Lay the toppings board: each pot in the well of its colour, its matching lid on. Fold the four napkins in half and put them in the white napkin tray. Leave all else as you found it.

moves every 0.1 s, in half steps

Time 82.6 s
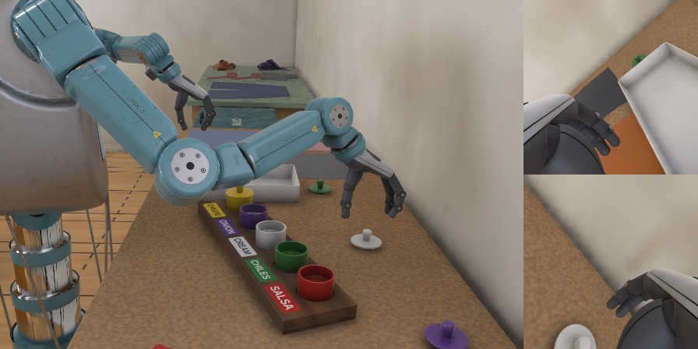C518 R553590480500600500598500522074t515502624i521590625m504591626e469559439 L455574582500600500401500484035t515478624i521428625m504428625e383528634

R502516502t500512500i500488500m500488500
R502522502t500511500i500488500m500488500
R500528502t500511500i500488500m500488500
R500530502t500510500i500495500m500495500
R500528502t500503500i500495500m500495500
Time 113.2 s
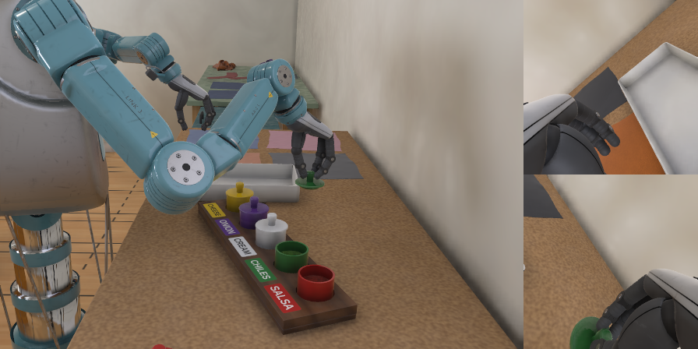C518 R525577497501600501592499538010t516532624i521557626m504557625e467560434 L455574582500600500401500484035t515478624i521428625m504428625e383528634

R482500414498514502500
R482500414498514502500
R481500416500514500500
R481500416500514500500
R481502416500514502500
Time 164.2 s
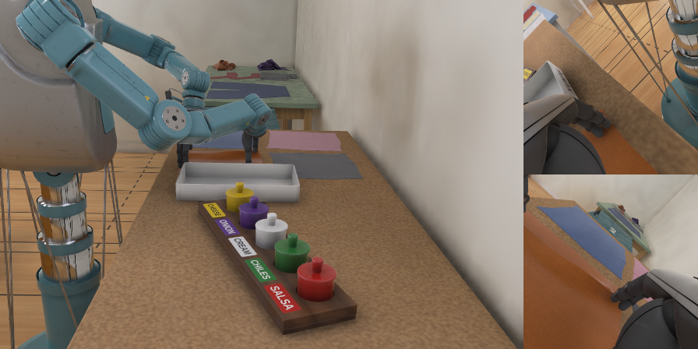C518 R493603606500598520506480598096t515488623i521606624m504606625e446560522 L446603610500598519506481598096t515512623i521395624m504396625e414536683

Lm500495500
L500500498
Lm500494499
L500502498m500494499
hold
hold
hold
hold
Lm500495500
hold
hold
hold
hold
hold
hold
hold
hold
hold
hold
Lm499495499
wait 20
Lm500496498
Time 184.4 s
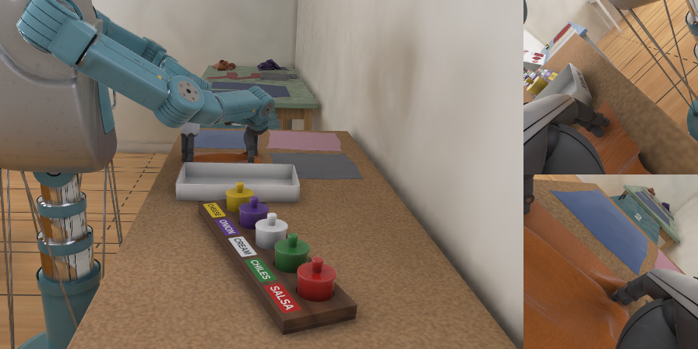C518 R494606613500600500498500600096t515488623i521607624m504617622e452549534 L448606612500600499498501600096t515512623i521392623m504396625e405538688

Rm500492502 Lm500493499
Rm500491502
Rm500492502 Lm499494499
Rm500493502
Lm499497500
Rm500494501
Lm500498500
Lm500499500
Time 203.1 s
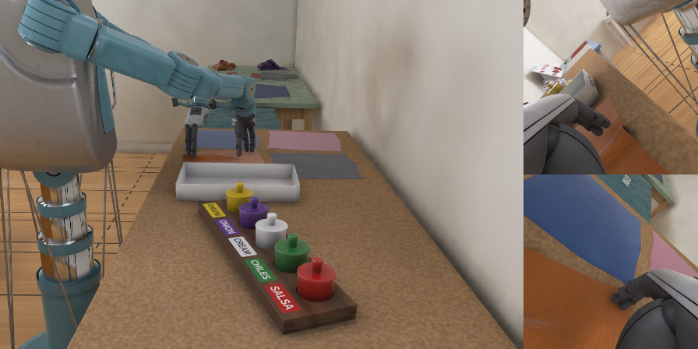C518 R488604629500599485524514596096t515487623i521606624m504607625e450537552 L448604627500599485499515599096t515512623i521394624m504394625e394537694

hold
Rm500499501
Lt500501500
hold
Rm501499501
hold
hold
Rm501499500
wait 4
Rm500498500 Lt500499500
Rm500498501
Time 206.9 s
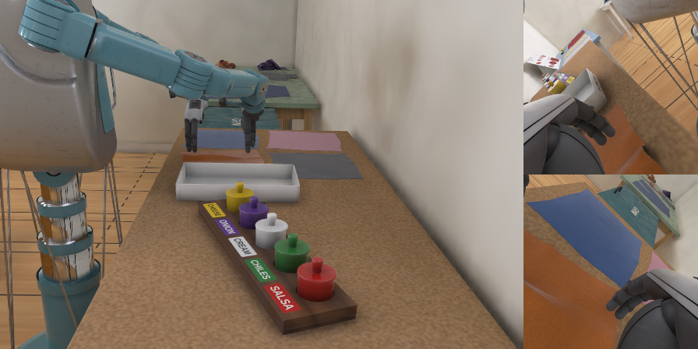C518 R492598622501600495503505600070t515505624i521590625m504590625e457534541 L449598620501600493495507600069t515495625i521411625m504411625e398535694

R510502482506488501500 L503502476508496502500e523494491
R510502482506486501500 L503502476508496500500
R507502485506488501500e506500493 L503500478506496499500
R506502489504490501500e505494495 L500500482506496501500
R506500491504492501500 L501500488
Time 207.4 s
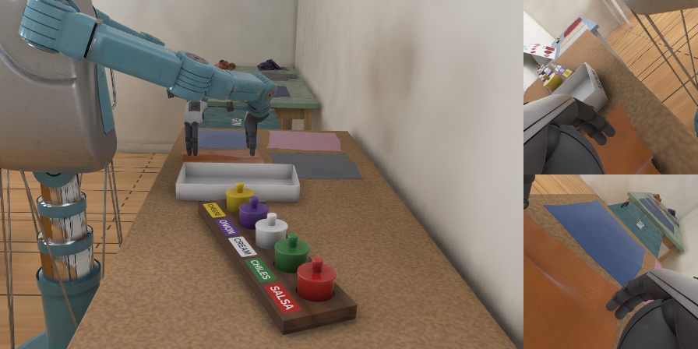C518 R494598618501600499492501600070t515505624i521590625m504590625e458535539 L449598614500600499491501600069t515495625i521411625m504411625e404534691

R504500493 L500500492502498500500
L499502494502500500500
hold
L500500500
hold
hold
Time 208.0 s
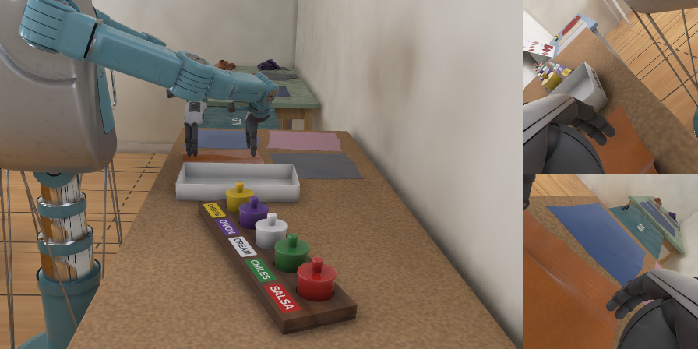C518 R494598618500600500491500600070t515505624i521590625m504590625e458535538 L449598613500600500491500600069t515495625i521411625m504411625e405534690

R500504500 L500504500
R500510500 L500510500
R500514500 L500516500
R500518500 L500518500
R500522500 L500520500
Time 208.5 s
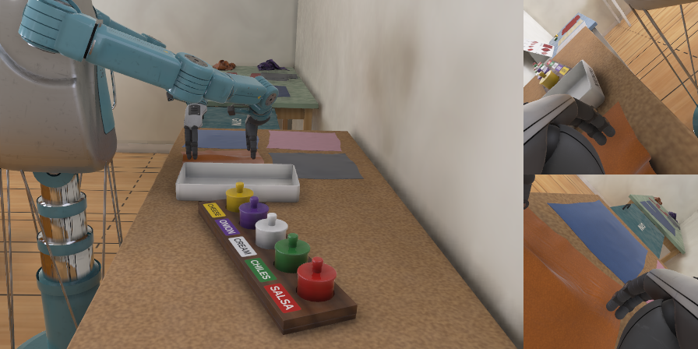C518 R494601618500600500491500600070t515505624i521590625m504590625e457536539 L449601613500600500491500600069t515495625i521411625m504411625e405536690

R500522500 L500522500
R500518502 L500520500
R500516500 L500516500
R500514500 L500512500
R500510500 L500508500
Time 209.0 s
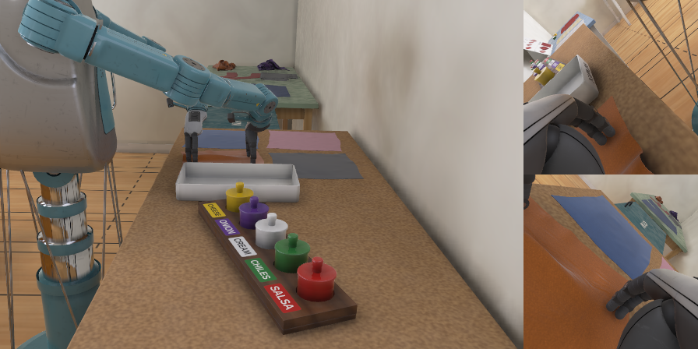C518 R494606618500600500491500600070t515505624i521590625m504589625e455538542 L449606613500600500491500600069t515495625i521411625m504411625e405538689

L500504500
hold
hold
Rt500507500i500495500m500495500 Lt500497499i500506500m500505500
hold
Ri500495500 Lt500496499i500506500
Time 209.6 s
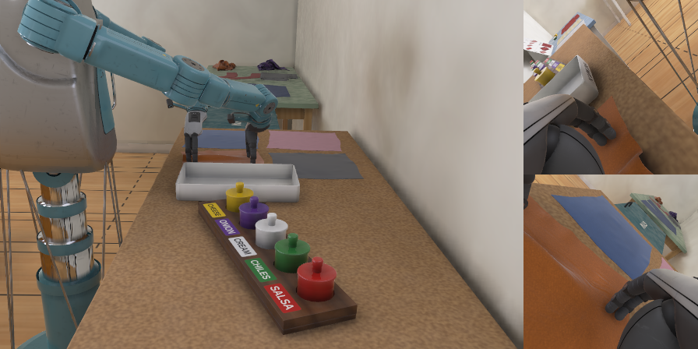C518 R494606618500600501491499600063t515508624i521585625m504587625e455538542 L449606613500600500491500600064t515493624i521416625m504413625e405538689

Rt500506500i500495500m500495500 Lt500495500i500506500m500505500
Rt500506500i500495500m500495500 Lt500494500i500505500m500505500
Ri500495500 Lt500494500i500505500m500505500
Rt500505500i500495500m500495500 Lt500495500i500505500m500505500
Rt500505500i500495500m500495500 Lt500496500i500505500m500505500
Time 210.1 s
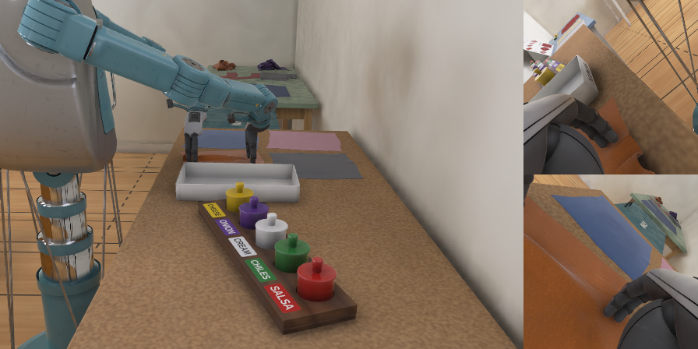C518 R494606618500600501491499600054t515512624i521579625m504584625e455538542 L449606613500600499491500600052t515486624i521422625m504416625e405538689

Ri500495500m500495500 Lt500496500i500505500m500505500
Rt500505500i500495500m500495500 Lt500496500i500505500m500505500
Ri500495500m500495500 Lt500496500i500505500m500505500
Rt500505500i500494500m500495500 Lt500496500i500505500m500505500
Rm500495500 Li500505500m500505500
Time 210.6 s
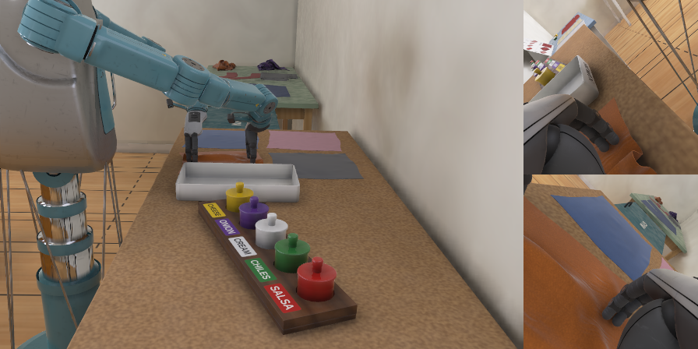C518 R494606618500600501491499600045t515516624i521575626m504577625e455538542 L449606613500600499491501600042t516481624i521424626m504423625e405538689

Rt500504500i500493499m500495500 Lt500497500i500501500m500505500
Rt500504500m500495500 Lt500497500m500505500
Rt500504500i500493499m500495500 Lt499497500m500505500
Rt500504500i500496500m500495500 Lt499497500m500505500
Rt500504500i500497500m500495500 Lt500497500m500505500
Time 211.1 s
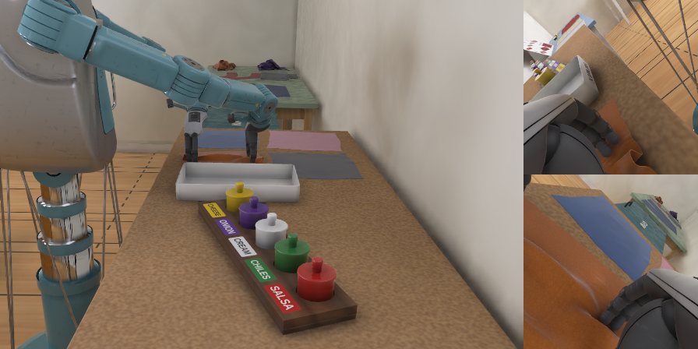C518 R494606618500600500491500600035t515519624i521567625m504571625e455538542 L449606613500600499491501600035t515477624i521424626m504431625e405538689

Rt500505500i500497500m500495500 Lt500497500m500505500
Rt500506500i500496500m500495500 Lt500497500m500505500
Rt500506500m500494500 Lt500497500m500505500
Rt500506500i500496501m500494500 Lt500496500m500505500
Rt500506499i500496500m500498499 Lm500505500
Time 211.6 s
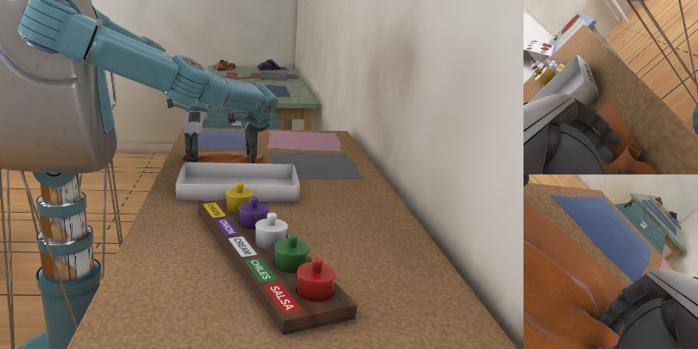C518 R494606618500600501491499600025t515524625i521562626m504567626e455538542 L449606613500600499491501600027t515473624i521424626m504439625e405538689

Rt500506500i500495500 Lt500496500m500505500
Rt500506500i500494500 Lt500496500m500505500
Ri500495500 Lt500496500m500505500
Rt500506500i500494500 Lt500496500m500505500
Rt500507499i500493499 Lt500496500m500506500
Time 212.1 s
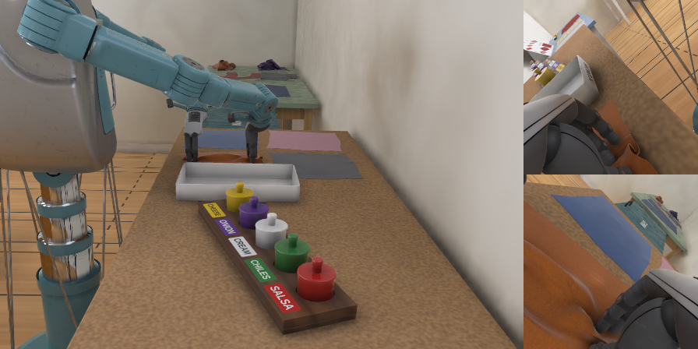C518 R494606618500600500491500600017t515528625i521554626m504566625e455538542 L449606613500600500491500600019t515468624i521425626m504444626e405538689

Rt500503499i500494499 Lt500496500m500501499
Ri500494499 Lt500496500
Rt500506499i500499500 Lt500496500
Rt500510498i500498499m500499500 Lt500496500
Rt501514497i499497498m500498499 Lt500495500
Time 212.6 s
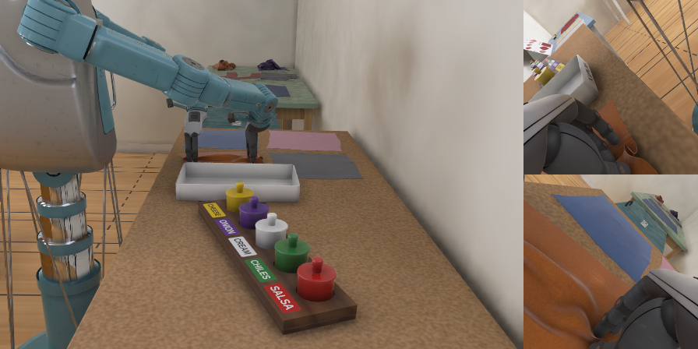C518 R495606618500600500491500600011t515531624i521548624m504566625e455538542 L449606613500600500491500600015t515464625i521425626m504444625e405538689

Rm500497499 Lt500495500
Lt500497499i500503500
Ri500497499 Lt500492497i500507499m500504499
Lt501489496i500509499m500506499
hold
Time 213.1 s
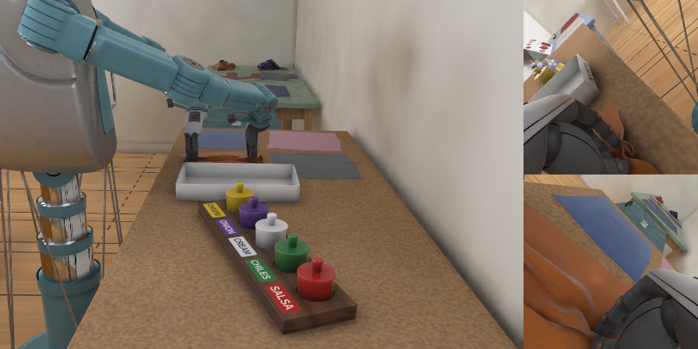C518 R494606618500600500491500600007t515534624i521548624m504563624e455538542 L449606613500600500491500600005t516459623i521431625m504447625e405538689

Rt501508498i500496499 Lm500503499
Li500503499
Rt500509498 Lt500495498
Rm500499500 Lm500502499
Ri499496498
Rt501512496i499494497m500498500 Lt500493498i500503500m500503499
R500500502t502520493i498488495m500495499 L500498502t501485494i500508498m501506497
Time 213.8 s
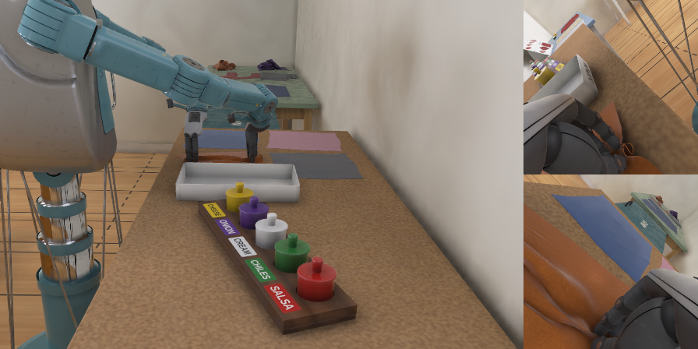C518 R494606618500600500491500600006t515535624i521548625m504562624e455538542 L449606613500600500491500600001t516456623i521433625m504447625e405538689

R500492502t503525490i498484493m500494498 L500490502t502480491i500512497m501508496
R500482500t503525490m500495498 L500482500t502480491i500511497m501509496
R500476498t504525490i500482492m500496499 L500476500
R500472498 L500472500i499509497
R500470500i498482491 L500470500m500510495
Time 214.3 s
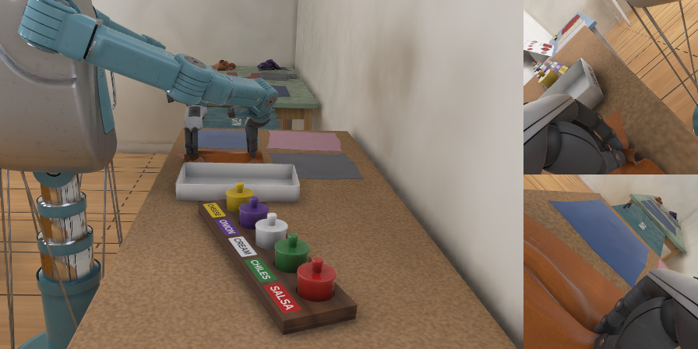C518 R494601618500600500491500600000t514538623i521548625m504556622e457537539 L449601613500600500491500600000t517451622i521437624m505447625e404536690

R500468500t504524490m500497500 L500470500t501482491i499510497
R500468500t504524490 L500468500
R500468500 L500468500
R500470500m500498499 L500470500e503480507
R502474498 L500474500m501509496
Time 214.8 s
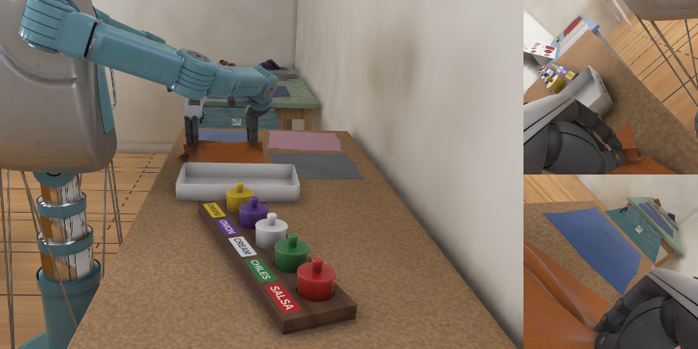C518 R494593618500600500491500600000t514540623i521549625m504555623e460533536 L449593614500600500491500600000t517451622i521437624m504449625e405532691

R500478500 L500478500
R500484500 L500484500
R500488500 L498488500t501482491
hold
hold
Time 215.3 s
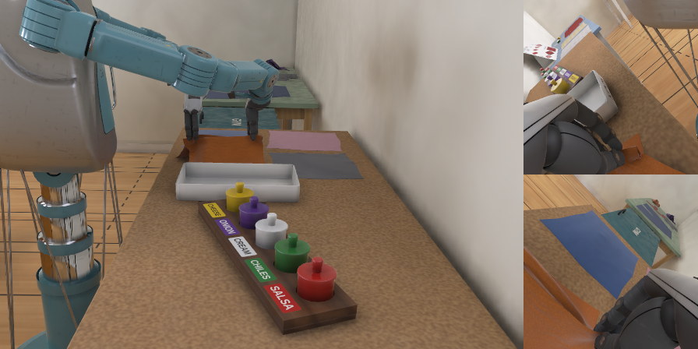C518 R494589618500600500491500600000t514540623i521549625m504555623e461532535 L449589613500600500491500600000t517451622i521437624m503450625e405530692

Li499511496
hold
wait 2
R502494498 L502494498
R505486495e507486497 L505486497
R508476492 L507478495
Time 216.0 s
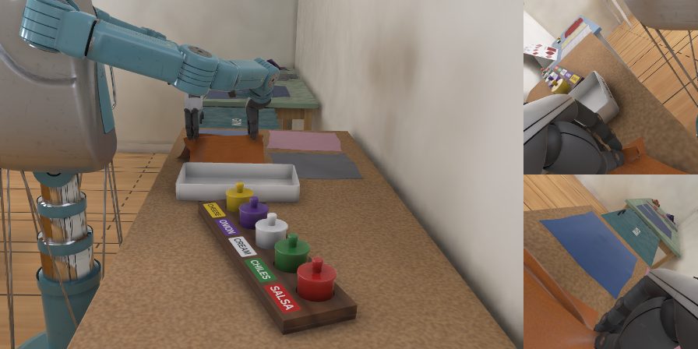C518 R495588617500600500491500600000t514540623i521549625m504555623e461530534 L450588613500600500491500600000t517451622i521437624m503450625e406529692

R510470490500502500500 L508474493500502500500
R511470488 L510472490
R514470485500502500500 L513470488500502500500
R516472481500502500500 L514472485500502500500
R517474479500502500500 L514476483500502500500
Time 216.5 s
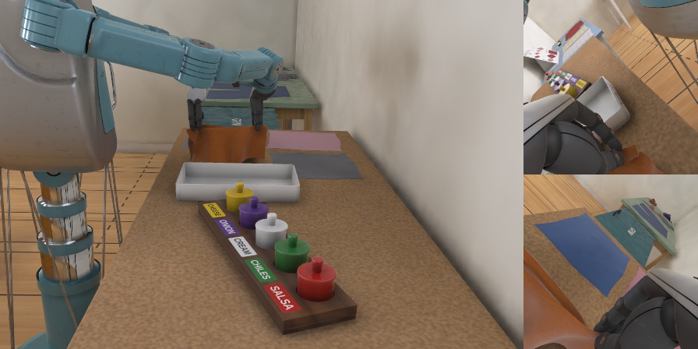C518 R498580614500600500493500600000t514540623i521549625m504555623e464527531 L453580610500600500492500600000t517451622i521437624m503450625e409527690

R518480475500504500500 L516480481500504500500
R519484471 L517482479500504500500
R519488469500504502500 L518486475500504500500
R521490468500504502500 L520488474
R522492466500504500500 L520490472500504500500
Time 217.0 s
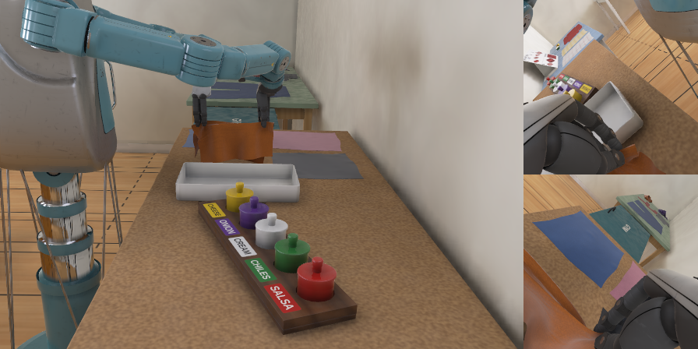C518 R503576606500600500496500600000t514540623i521549625m504555623e465525525 L457576604500600500496500600000t517451622i521437624m503450625e416526685

R520492465 L521492470500504500500
R517494469500502500500 L518494473
R516494475500504500500 L515494479500502500500
R512496482 L511494486
R508496490 L506496489
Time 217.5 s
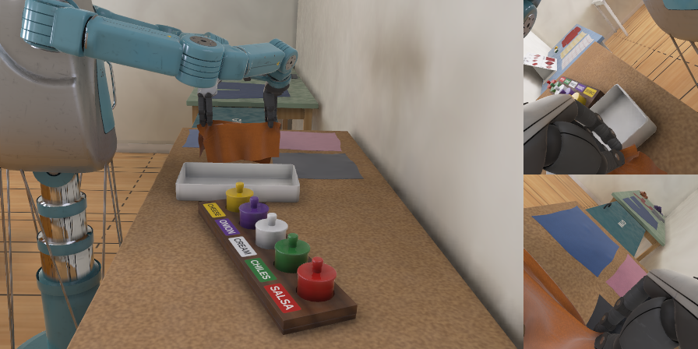C518 R507574599500600500499500600000t514540623i521549625m504555623e466525519 L462574598499600500498500600000t517451622i521437624m503450625e422526679

R505498495 L503498495
hold
hold
L500500500500502500500
hold
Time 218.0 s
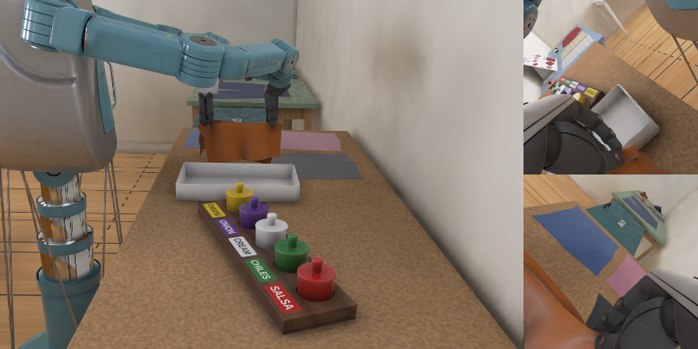C518 R507574598500600500499500600000t514540623i521549625m504555623e466524519 L462574598500600500499500600000t517451622i521437624m503450625e422526678

hold
hold
hold
hold
hold
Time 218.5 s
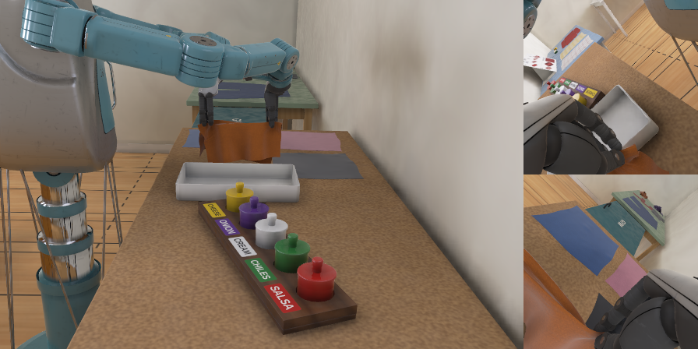C518 R507574598500600500499500600000t514540623i521549625m504555623e466524519 L462574597500600500499500600000t517451622i521437624m503450625e422526678

hold
hold
R501506496 L499506496
R500510492e502498492 L500510492
R501516486 L499516487
R503518484 L499520485e506504493
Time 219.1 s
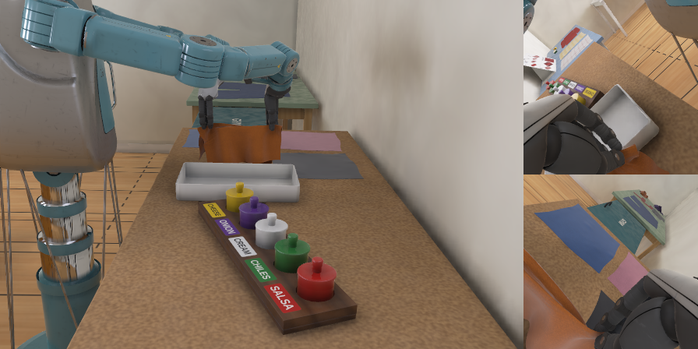C518 R508576596500600500499500600000t514540623i521549625m504555623e466524517 L462576595500600500499500600000t517451622i521437624m503449625e423527677

R502524482 L498524483
R504524482 L498524481
R504526480 L498526479
R505526479 L498526479
R503522476 L498524479
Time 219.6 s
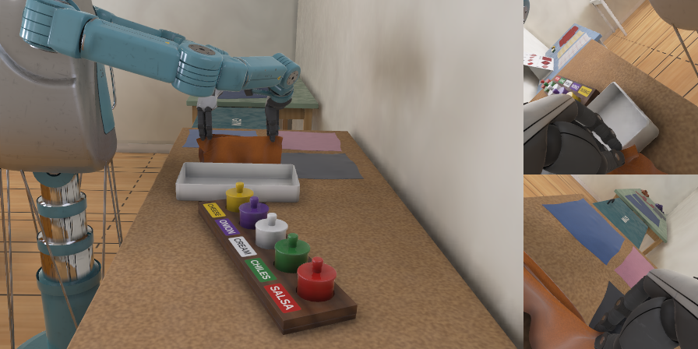C518 R508583591500600500499500600000t514540623i521550625m504555623e465528514 L462583590500600500499500600000t517451622i521437624m503449625e425530674

R503520476 L499522477
R502520474 L497520475
R502518474 L498518473
R502516472 L500516471
R502516472 L500516471
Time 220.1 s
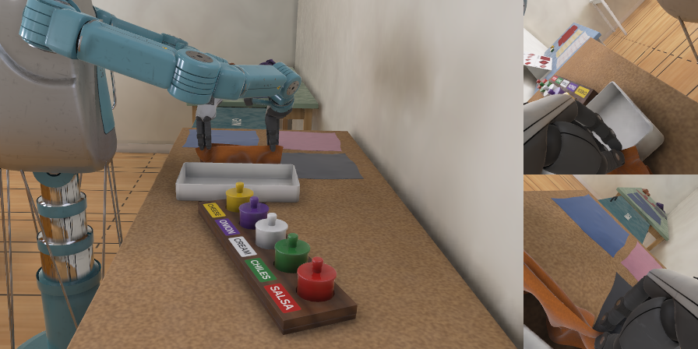C518 R508588584500600500499500600000t514540623i521550625m504555623e464531509 L462588584500600500499500600000t517451622i521437624m503449625e427533668

R502516470 L498516471
R502512470 L498514471
R502508470 L499510469
R502506470 L499506469
R503504468 L499504467
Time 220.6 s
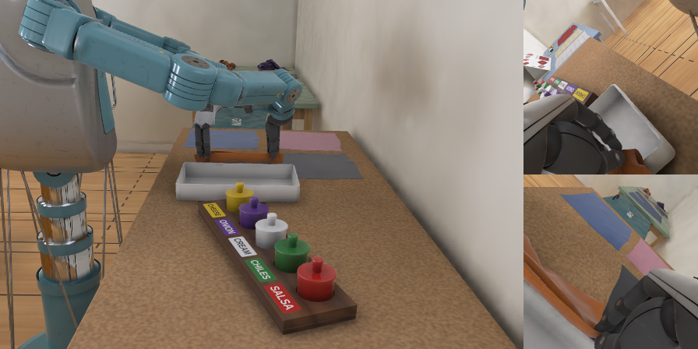C518 R508591576500600500499500600000t514540623i521550625m504555623e463533502 L462590576500600500499500600000t517451622i521437624m503449625e430535662

R503504468e497494475 L501504467e511498476
R501504467 L499504467e511498476
R501504467 L499504467e509500475
R503506468 L499508469
R502508470 L499508469
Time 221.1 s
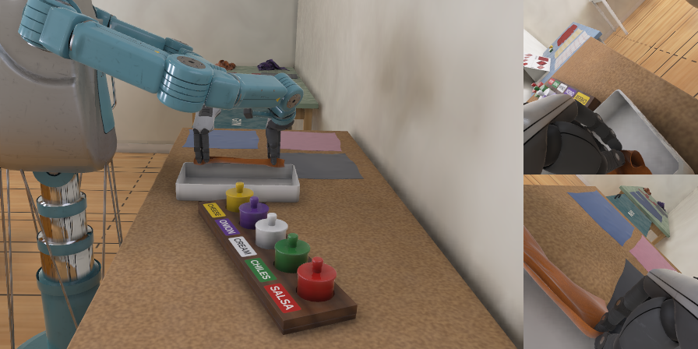C518 R509592568500600500499500600000t514540623i521550625m504555623e462533496 L462592567500600500499500600000t517451622i521437624m503449625e432535655

R501510469 L501512469
R502512470 L500514471
R502512470 L498514471t501481491
R502514472 L498514471
R502516472 L500516471
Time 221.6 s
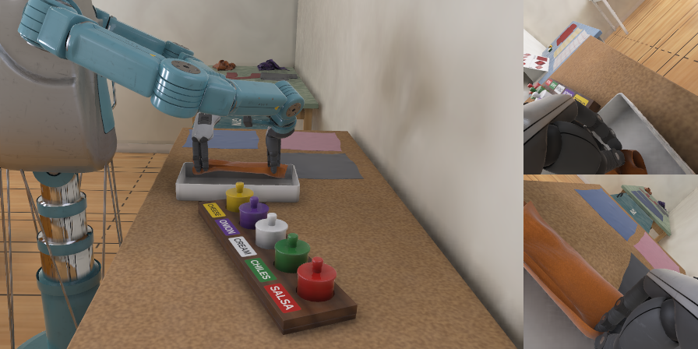C518 R509596560500600500499500600000t514540623i521550625m504555623e460534491 L462595560500600500499500600000t517451622i521437624m503449625e434537648

R502516472 L500516471m501509495
R502516472 L500516471i500512496
R502516472 L498518471
R502518474 L498518473
R501518476 L499518475
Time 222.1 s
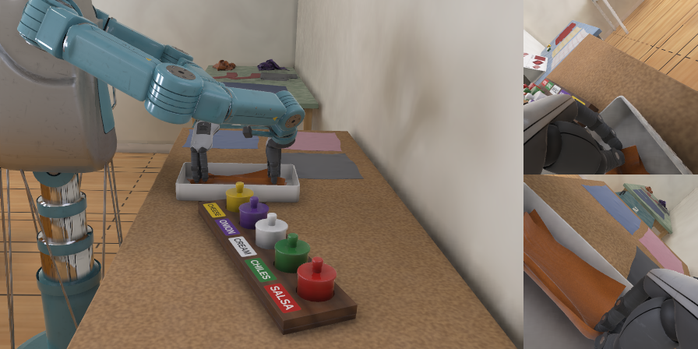C518 R509600553500600500499500600000t514540623i521550625m504555623e457536487 L462600552500600500499500600000t517450622i521437624m502450625e434540640

R503516478 L501516478
R502514480 L500514480
R501510484 L499510485
R502506490 L498508491
R501502496
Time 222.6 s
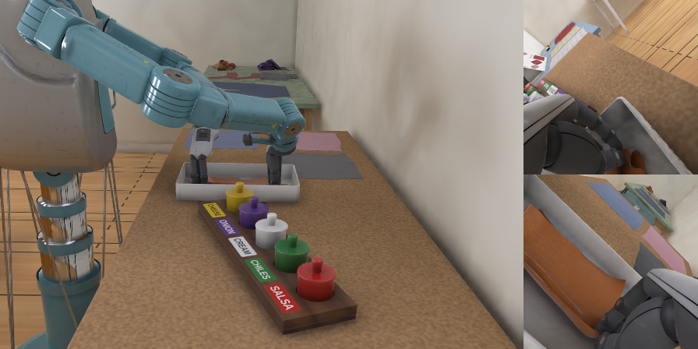C518 R509603549500600500499500600000t514540623i521550625m504555623e456538486 L462603548500600500499500600000t517450622i521437624m502450625e434542635

L498502498
hold
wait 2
R500502498 L498500498
R501502494 L499502494
R502502492 L500502492
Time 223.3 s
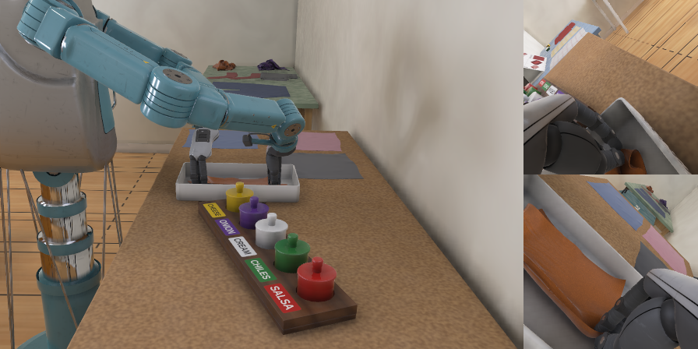C518 R509603548500600500499500600000t514540623i521550625m504555623e456538485 L462603547500600500499500600000t517450622i521437624m502450625e434542634

R502502492 L500502492
hold
R500502498
hold
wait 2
Rt503515494i498489495m500502500 Lt500491495i499508497m502503497
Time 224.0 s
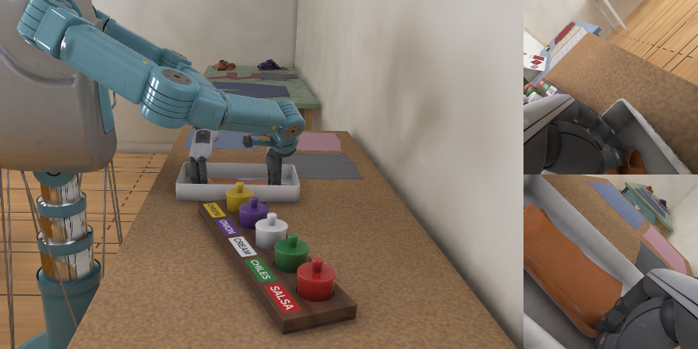C518 R509603547500600500499500600000t514540623i521550625m504555623e456538485 L462603546500600500499500600000t517450622i521437624m502450625e434542633

Rt502498499i500506499m500508501 Lt499510501i500501500m501492500
Rt502487501i500515501m500513502 Lt498521502i500496501m501488500
Rt502484501i501518499m500512502 Lt498525502i500494501m501484500
Ri500515500m500507501
Rt500494501i500506500m500502501 Lt499508501m501491501
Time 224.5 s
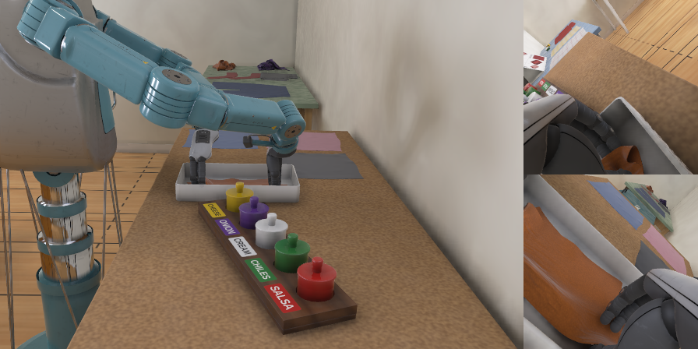C518 R509604547500600500499500600028t515525624i521568625m504569625e456538485 L462603547500600500499500600027t515475624i521432625m504434625e433542633

Rt500499500 Lm501494501
Lt500499500
Lm500496501
Lm500497500
hold
Lm499499500
hold
R500496500 L500496500m499500500
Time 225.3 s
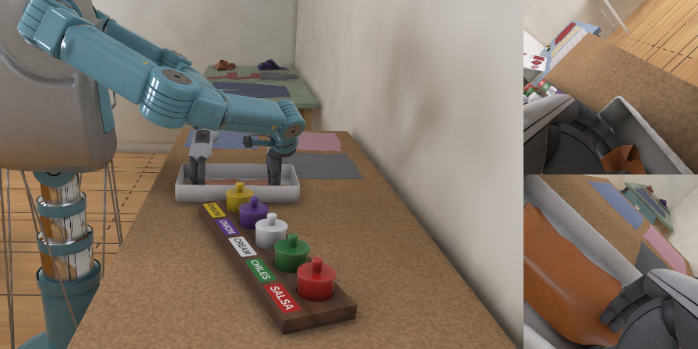C518 R509603547500600500499500600028t515525624i521568626m504569626e456538485 L462603547500600500499500600029t515474624i521431625m504430625e433542633

R500490500 L500490500
R500480500 L500482502m500501500
R500472502 L501474504m500502500
R499468504 L501468504e510478512
R501466506e508478493 L501466506
